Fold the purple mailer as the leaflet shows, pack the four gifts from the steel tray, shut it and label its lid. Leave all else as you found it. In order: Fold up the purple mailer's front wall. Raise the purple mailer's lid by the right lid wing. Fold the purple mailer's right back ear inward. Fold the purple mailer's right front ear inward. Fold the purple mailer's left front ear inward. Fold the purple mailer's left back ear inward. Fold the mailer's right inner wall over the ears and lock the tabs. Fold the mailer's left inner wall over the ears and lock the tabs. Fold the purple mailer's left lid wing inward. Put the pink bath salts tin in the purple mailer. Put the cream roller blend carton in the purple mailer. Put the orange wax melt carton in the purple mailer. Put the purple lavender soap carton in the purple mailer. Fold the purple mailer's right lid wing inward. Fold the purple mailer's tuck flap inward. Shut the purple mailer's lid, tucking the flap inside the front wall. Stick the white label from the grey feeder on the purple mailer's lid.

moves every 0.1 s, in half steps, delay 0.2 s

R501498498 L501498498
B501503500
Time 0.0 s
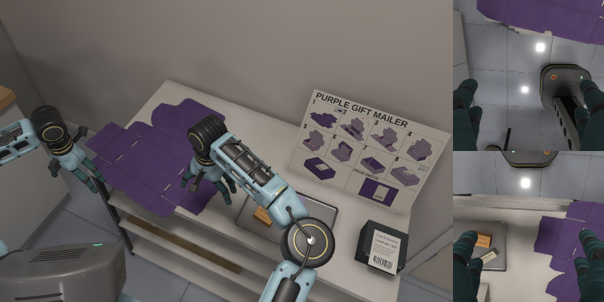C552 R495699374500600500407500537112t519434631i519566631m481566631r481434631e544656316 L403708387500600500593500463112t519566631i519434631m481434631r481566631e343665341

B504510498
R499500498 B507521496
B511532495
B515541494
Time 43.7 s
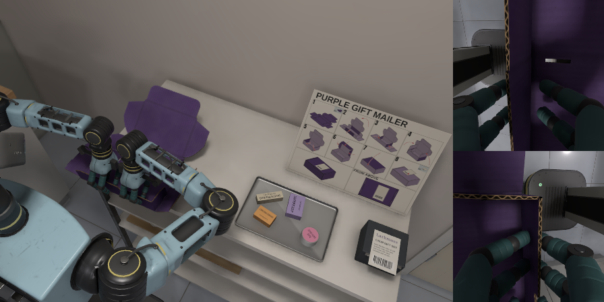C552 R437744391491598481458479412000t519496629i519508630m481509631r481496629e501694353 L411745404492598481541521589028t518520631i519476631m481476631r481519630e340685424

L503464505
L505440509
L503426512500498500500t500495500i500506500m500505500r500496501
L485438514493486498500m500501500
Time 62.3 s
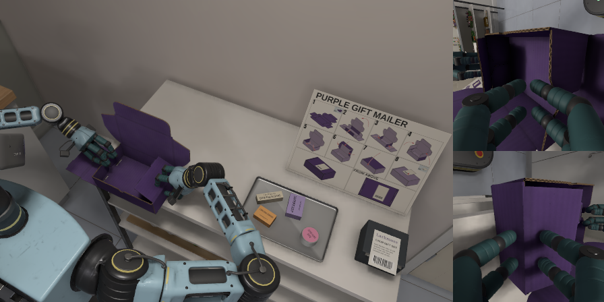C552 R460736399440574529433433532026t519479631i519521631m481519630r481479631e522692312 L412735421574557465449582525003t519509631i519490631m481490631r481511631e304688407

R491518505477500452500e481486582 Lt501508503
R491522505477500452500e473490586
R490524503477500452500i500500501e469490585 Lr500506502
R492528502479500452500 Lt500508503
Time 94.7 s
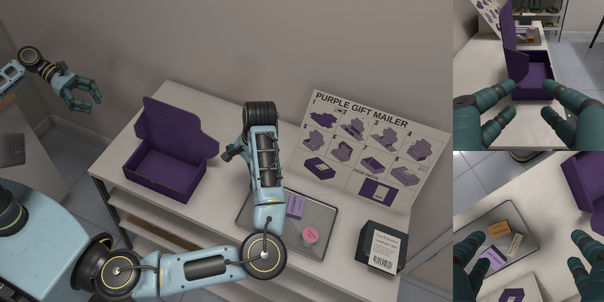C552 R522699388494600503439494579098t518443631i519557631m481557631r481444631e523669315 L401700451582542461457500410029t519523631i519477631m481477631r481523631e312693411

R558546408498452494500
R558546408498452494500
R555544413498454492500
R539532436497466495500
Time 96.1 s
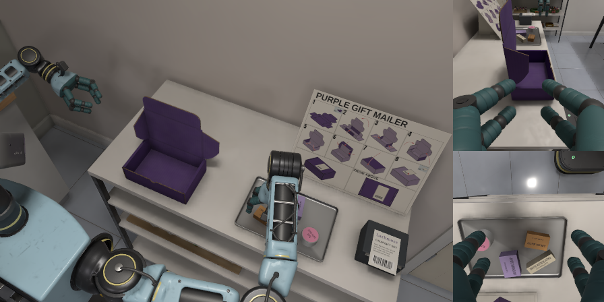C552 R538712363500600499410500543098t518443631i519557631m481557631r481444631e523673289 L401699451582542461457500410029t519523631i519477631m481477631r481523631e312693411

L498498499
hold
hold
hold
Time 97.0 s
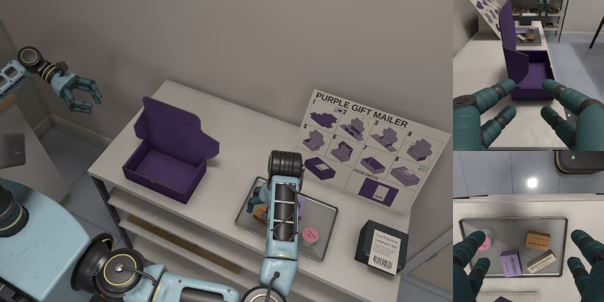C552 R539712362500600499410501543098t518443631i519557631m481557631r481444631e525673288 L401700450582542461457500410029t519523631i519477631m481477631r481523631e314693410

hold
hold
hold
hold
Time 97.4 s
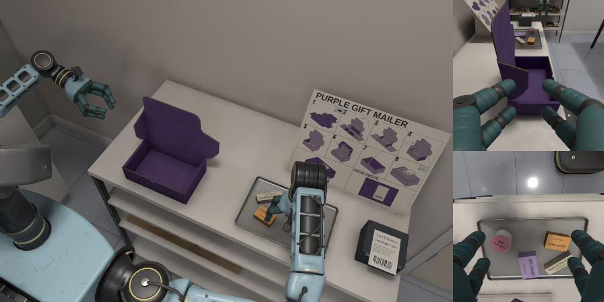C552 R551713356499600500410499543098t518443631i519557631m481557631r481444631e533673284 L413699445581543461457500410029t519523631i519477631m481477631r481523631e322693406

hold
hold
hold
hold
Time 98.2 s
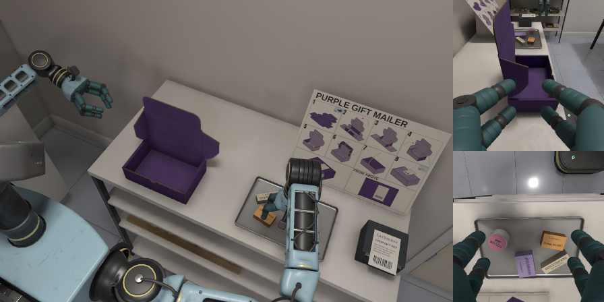C552 R548712358500600499410500543098t518443631i519557631m481557631r481444631e533673285 L410700446582542461457500410029t519523631i519477631m481477631r481523631e322693406

R563558510502494499500t500512500i500488500m500489500r500511500
R589584513t500512500r500511500
R597592515502492499500t500511500i500489500m500490500r500511500
R599594515501492498500t500510500i500489500m500490500r500511500
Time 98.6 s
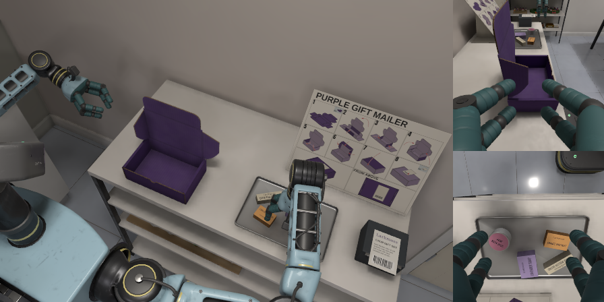C552 R552716359500600500409500542088t518448631i519553631m481553632r481447631e533674286 L410699446582542461457500410029t519523631i519477631m481477631r481523631e322693406

R595588514501492498500t500505500i500495500m500490500r500509500
R569562509t500505500i500495500m500496500r500504500
Ri500496500m500496500r500503500
Rt500503500i500495500m500496500r500505500
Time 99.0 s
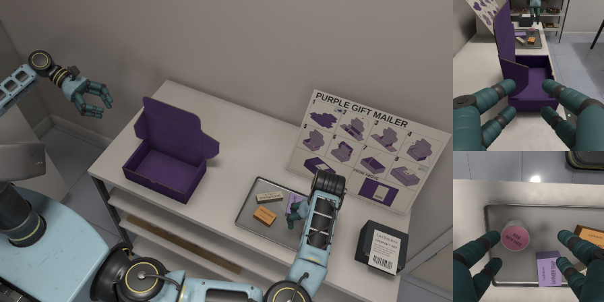C552 R568731361499600500408499538063t518461631i519540631m481541632r481460631e534677293 L410699446582542461457500410029t519523631i519477631m481477631r481523631e322693406

R501502498t500509499i500487498m500487498r500514498
Rt501500500i500499500m500499500r500501500
Rt500498500m500502500r500497500
hold
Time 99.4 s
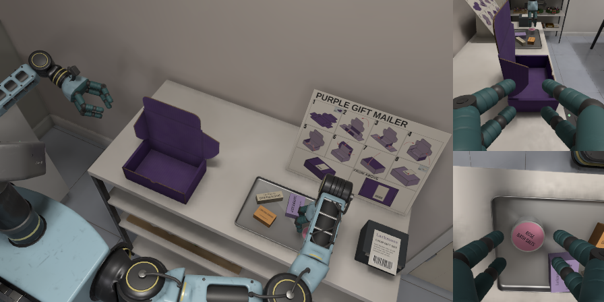C552 R573736362500600500407499537052t518466631i519534631m481535631r481467631e534678296 L410699446582542461457500410029t519523631i519477631m481477631r481523631e322693406

Rt500498500
R496498501
hold
hold
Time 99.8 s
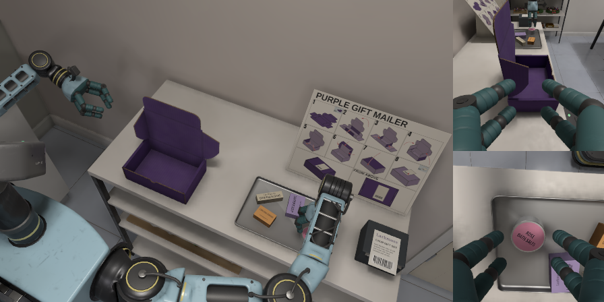C552 R573736362500600500407500537055t518464631i519535631m481536631r481464631e534678295 L410700446582542461457500410029t519523631i519477631m481477631r481523631e322693406

hold
hold
R499520498
R498540499
R498552499
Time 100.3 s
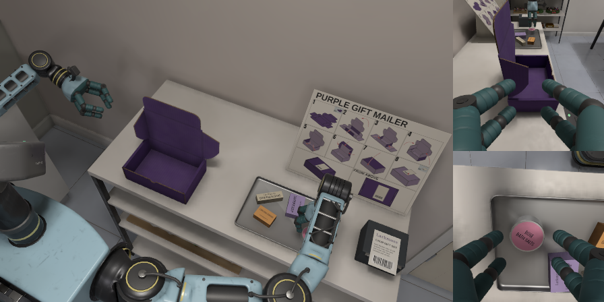C552 R573736362500600500407500537056t519464631i519536631m481536631r481464631e534678296 L410699446582542461457500410029t519523631i519477631m481477631r481523631e322693406

R498548499
R499544498
R499538498
R499526498
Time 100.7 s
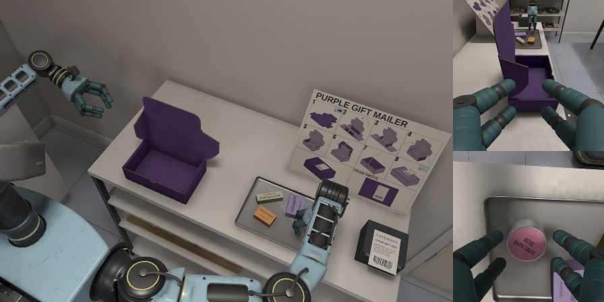C552 R573743362500600500407500537056t519464631i519536631m481536631r481464631e534680296 L410699446582542461457500410029t519523631i519477631m481477631r481523631e322693406

R498514499
hold
Rt500505500i500495500m500495500r500505500
hold
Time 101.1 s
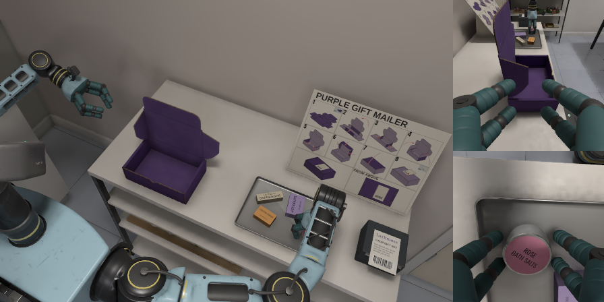C552 R573748362500600500407500537056t519464631i519536631m481536631r481464631e534681297 L410699446582542461457500410029t519523631i519477631m481477631r481523631e322693406

Rt500505500i500495500m500495500r500505500
R499498498t500505500i500495500m500495500r500505500
Rt500505500i500495500m500495500r500505500
Rt500505500i500495500m500495500r500505500
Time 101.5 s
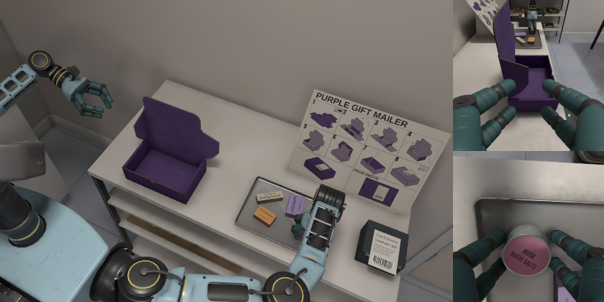C552 R573748362500600500407500537047t519468631i519532631m481532631r481468631e534681297 L410699446582542461457500410029t519523631i519477631m481477631r481523631e322693406

Rt500505500i500498500m500494500r500505500
Rt500502499i500495499m500495499r500504499
Rt500505498i500490497m500490497r500509497
Rt500508498i500485496m500485496r500514496
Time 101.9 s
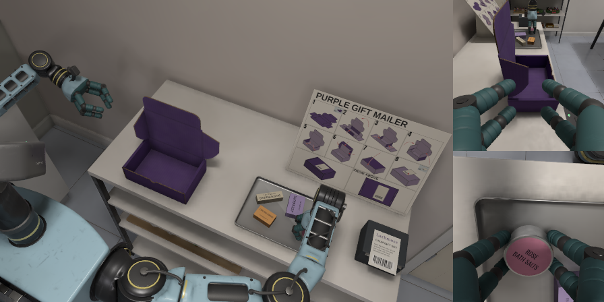C552 R573748362500600500407500537040t519473631i519529632m481529632r481472632e534681297 L410699446582542461457500410029t519523631i519477631m481477631r481523631e322693406

R498496499m500486496
R498486499i500487497m500487497r500513497
R498470499
R499442498
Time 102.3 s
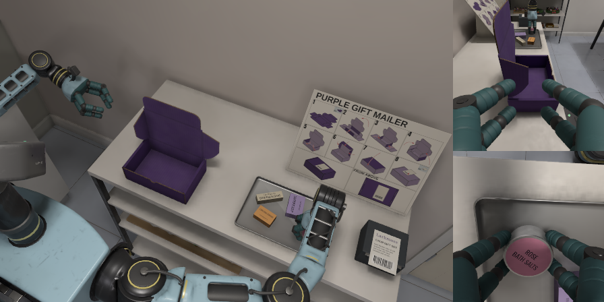C552 R573748362500600500407500537037t519473631i519527631m481527631r481473631e534681297 L410699446582542461457500410029t519523631i519477631m481477631r481523631e322693406

R499422498
R498434499
hold
R498486499498498501500
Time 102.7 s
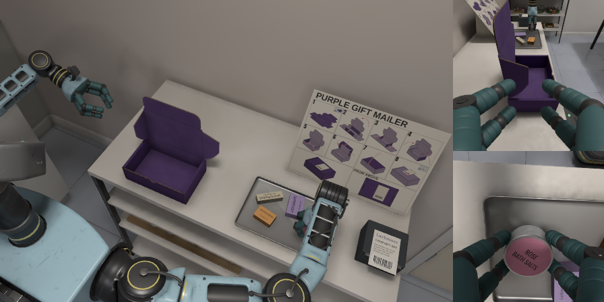C552 R573741362500600500407500537037t519473631i519527631m481527631r481473631e534680296 L410699446582542461457500410029t519523631i519477631m481477631r481523631e322693406

hold
hold
hold
R460482513500502500500
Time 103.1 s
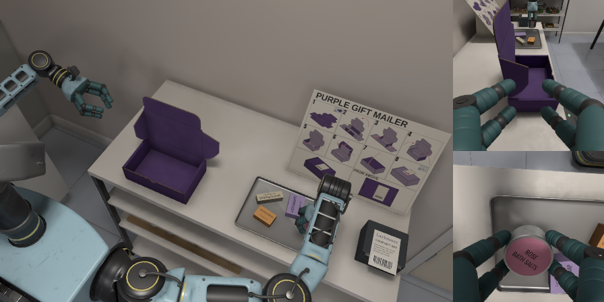C552 R573736362500600500407500537037t519473631i519527631m481527631r481473631e534679296 L410699446582542461457500410029t519523631i519477631m481477631r481523631e322693406

R421468530e501488498
R389456542
R378454547
R374458548
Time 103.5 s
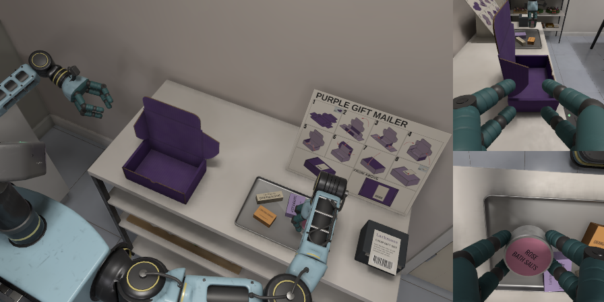C552 R568734364500600500407500537037t519473631i519527631m481527631r481473631e534678295 L410699446582542461457500410029t519523631i519477631m481477631r481523631e322693406

R372466549501502502500
R370478549
R368488550
R366496550e499498556
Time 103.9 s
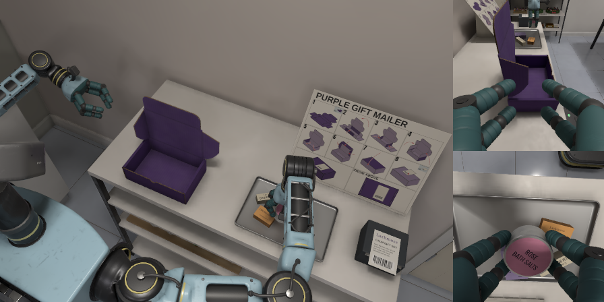C552 R548727373501600500407501538037t519473631i519527631m481527631r481473631e534677297 L410699446582542461457500410029t519523631i519477631m481477631r481523631e322693406

R366498550e495502566
R369498552500502500500e491504575
R368500550e487504582
R368500550
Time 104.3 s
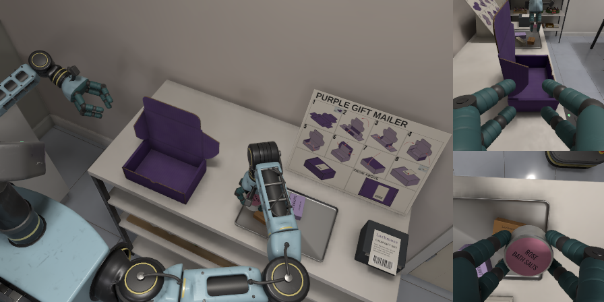C552 R527726381500600500408500538037t519473631i519527631m481527631r481473631e534677305 L410699446582542461457500410029t519523631i519477631m481477631r481523631e322693406

R368500550501502502500
R368498550
R370498549
R370498549
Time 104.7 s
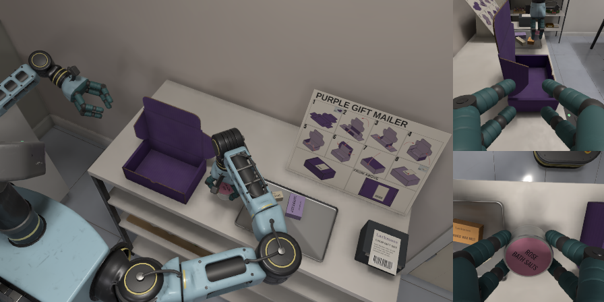C552 R505726390501600499408501539037t519473631i519527631m481527631r481473631e532678319 L410700446582542461457500410029t519523631i519477631m481477631r481523631e322693406

R370498549
R370498549502502501500e435498598
R370498549
R370498549
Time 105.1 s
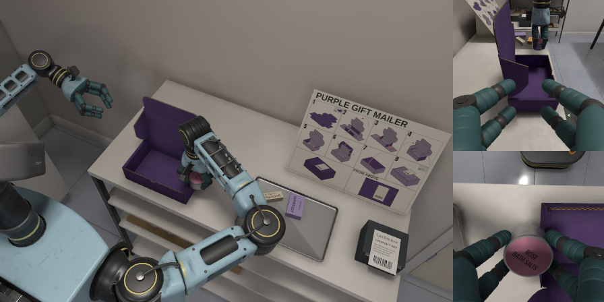C552 R483726399501600499408501540037t519473631i519527631m481527631r481473631e524679335 L410700446582542461457500410029t519523631i519477631m481477631r481523631e322693406

R370500549
R370500549501502502500
R378508547
R410536535
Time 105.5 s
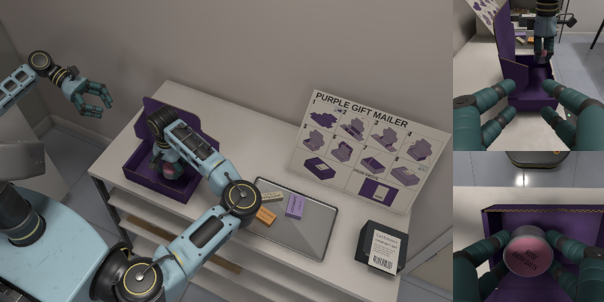C552 R462726408500600499409501541037t519473631i519527631m481527631r481473631e512679351 L410700446582542461457500410029t519523631i519477631m481477631r481523631e322693406

R445570519e453524525
R477596506
R494604502
R502588499
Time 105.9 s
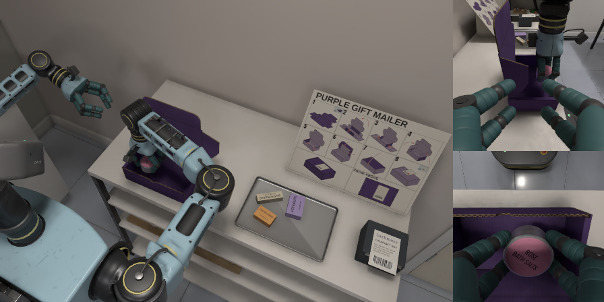C552 R445731415500600499409501542037t519473631i519527631m481527631r481473631e498681360 L410700446582542461457500410029t519523631i519477631m481477631r481523631e322693406

R503562497502500499500t499506499i501491498m501491498r501510498
R503534495t500502499i500497499m500497499r500503499
Rt500499500i500501500m500501500r500499500
Rt500497500i500503500m500503500r500497500
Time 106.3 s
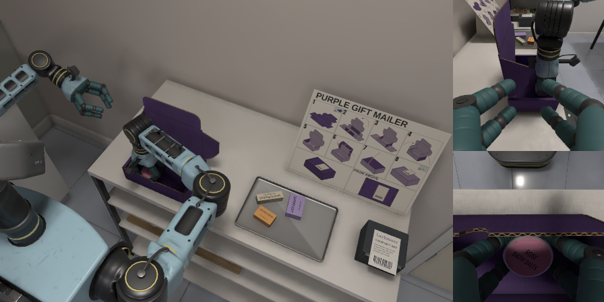C552 R444746415500600499409500542037t519473631i519527631m481527631r481473631e497687360 L410700446582542461457500410029t519523631i519477631m481477631r481523631e322693406

Rt500497500i500503500m500503500r500497500
hold
R500490500
R500454500t500499500
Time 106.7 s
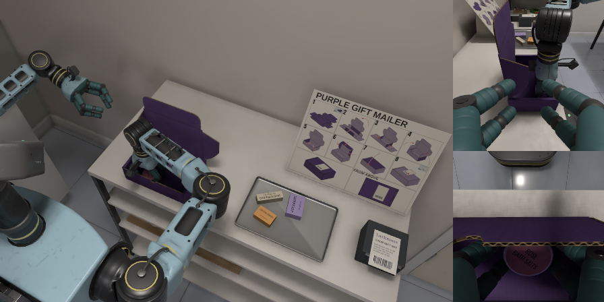C552 R444748415500600500409500542043t519471631i519529631m481530631r481470631e497688360 L410700446582542461457500410029t519523631i519477631m481477631r481523631e322693406

R501414498t500503500i500497500m500496500r500504500
R509384495500502500500i500495500m500495500r500505500
R522380490500506500500i500497500m500497500r500503500
R557412481500516500500t500503499i500495499m500496499r500504499e542460480
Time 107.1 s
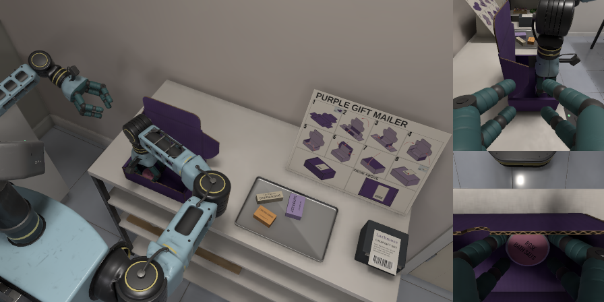C552 R444742415500600500409500542044t519470631i519530631m481530631r481470631e497685360 L410700446582542461457500410029t519523631i519477631m481477631r481523631e322693406

R594452471500524500500t499500500i500499500m500499500r500501500e571476456
R623482465500532500500t500500501m500500501
R635494462498536501500t500500501i500501501m500501501r500499501
R637498461498538501500m500501500
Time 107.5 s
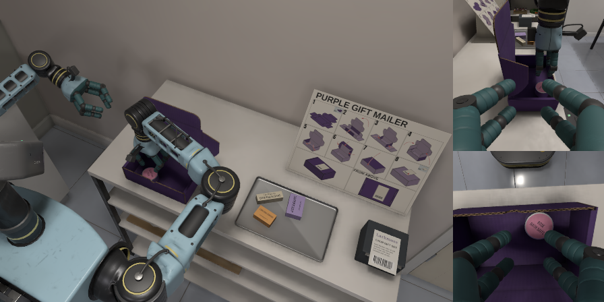C552 R451727413500600500412500548036t519473630i519526631m481526631r481474630e504679357 L410700446582542461457500410029t519523631i519477631m481477631r481523631e322693406

R634500460498536501500
R634502460499536498500
R635502462499536498500
R636500466499536498500e548496425
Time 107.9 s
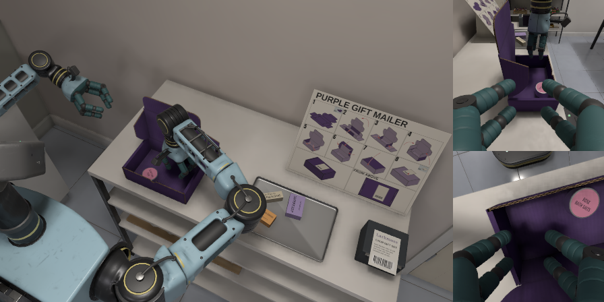C552 R473726407499600500424499565037t519473631i519527631m481527631r481473631e518679345 L410700446582542461457500410029t519523631i519477631m481477631r481523631e322693406

R637500469498536501500e540492431
R638500475498536501500e531490440
R638500484499536498500
R638498490499536498500
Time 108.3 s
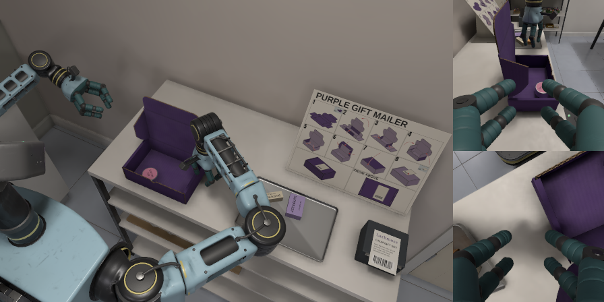C552 R496726402500600500439500579037t519473631i519527631m481527631r481473631e527679332 L410699446582542461457500410029t519523631i519477631m481477631r481523631e322693406

R637502494499538498500
R635514493499538498500
R630532490501538498500
R622550486501536498500
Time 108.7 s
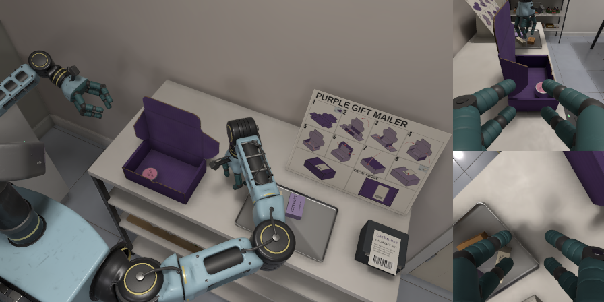C552 R519726400499600500457500590037t519473631i519527631m481527631r481473631e530678324 L410700446582542461457500410029t519523631i519477631m481477631r481523631e322693406

R611562481501534498500
R576548484499524498500
R541528489
hold
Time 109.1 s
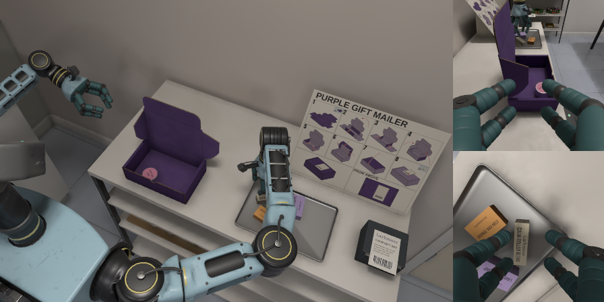C552 R540733398499600500477500597037t519473631i519527631m481527631r481473631e531680321 L410699446582542461457500410029t519523631i519477631m481477631r481523631e322693406

hold
hold
hold
R497522497502502499500
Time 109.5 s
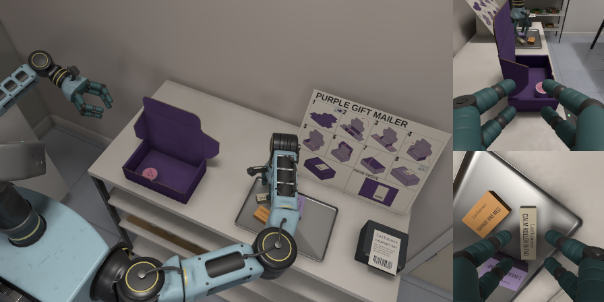C552 R545737397500600499482500598037t519473631i519527631m481527631r481473631e531681321 L410699446582542461457500410029t519523631i519477631m481477631r481523631e322693406

R497544495502504499500
R498554494e499514502
R499550496
R499542498
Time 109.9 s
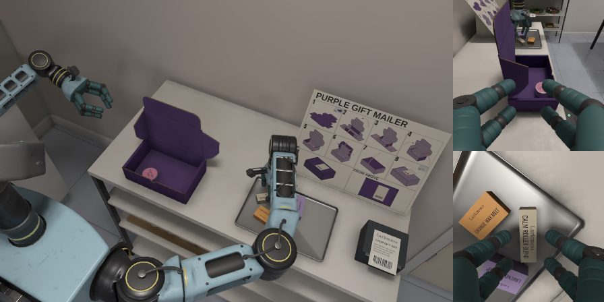C552 R545740396500600500483500599037t519473631i519527631m481527631r481473631e531682321 L410700446582542461457500410029t519523631i519477631m481477631r481523631e322693406

R498538499
R499526498
hold
hold
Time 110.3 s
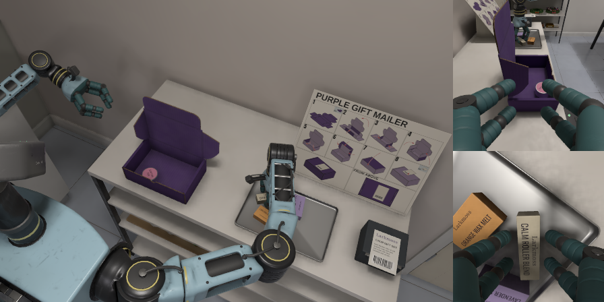C552 R545748396500600500484500599037t519473631i519527631m481527631r481473631e530685321 L410700446582542461457500410029t519523631i519477631m481477631r481523631e322693406

Rt500505500i500494500m500495500r500506500
hold
Rt500505500i500494500m500495500r500506500
Rt500505500i500494500m500495500r500506500
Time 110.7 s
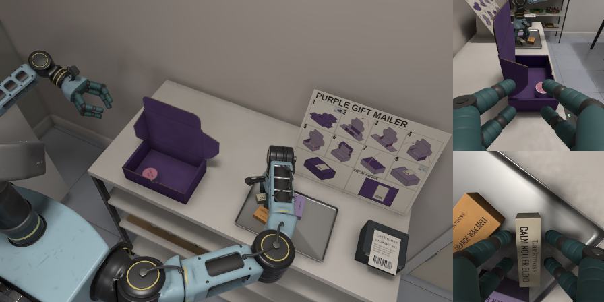C552 R545749396500600500484500599035t519474631i519526631m481526631r481474631e530685321 L410699446582542461457500410029t519523631i519477631m481477631r481523631e322693406

Rt500505500i500494500m500495500r500506500
Rt500505500i500494500m500495500r500506500
Rt500502499i500496499m500498499r500503499
Rt500505498i500491497m500493498r500508497
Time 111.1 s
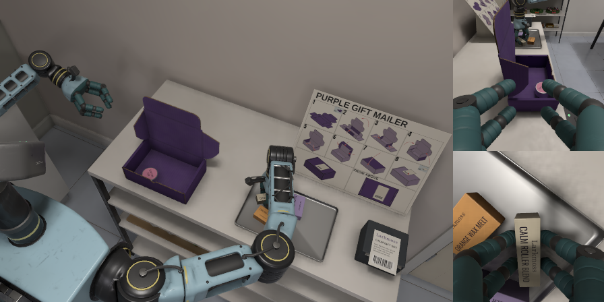C552 R545749396500600500484500599022t519481632i519519632m481520631r481481632e530685321 L410699446582542461457500410029t519523631i519477631m481477631r481523631e322693406

Rt500508497i500486495m500488496r500512495
Rt500509497i500485494m500486495r500514495
R498498499r500513495
R498488499
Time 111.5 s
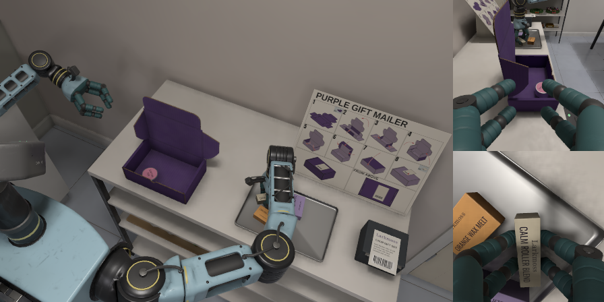C552 R545749396500600500484500599021t519482631i519518632m481519631r481483631e530685321 L410700446582542461457500410029t519523631i519477631m481477631r481523631e322693406

R498472499m500488496
R499442498
R499422498
R499434498
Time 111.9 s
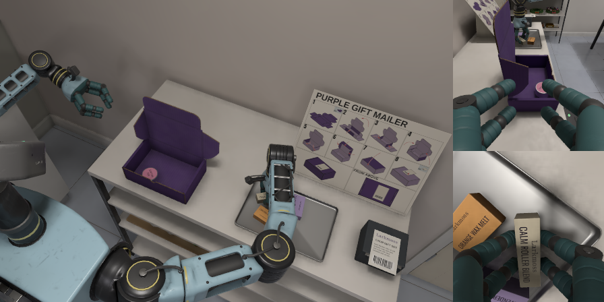C552 R545747396500600500484500599020t519482631i519518631m481519631r481483631e530685321 L410700446582542461457500410029t519523631i519477631m481477631r481523631e322693406

R499462496
R499486498
hold
hold
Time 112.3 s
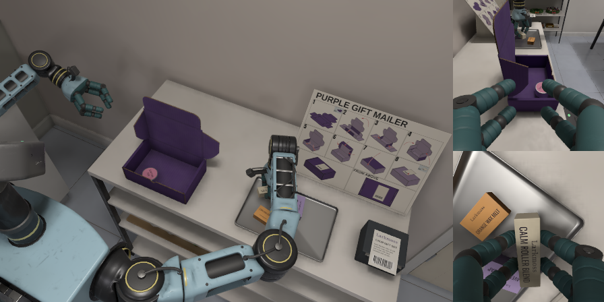C552 R545738396500600500484500599020t519482631i519518631m481519631r481483631e531682320 L410699446582542461457500410029t519523631i519477631m481477631r481523631e322693406

hold
R463476510500488500500
R429456519500474500500
R397444526500462500500e494480522
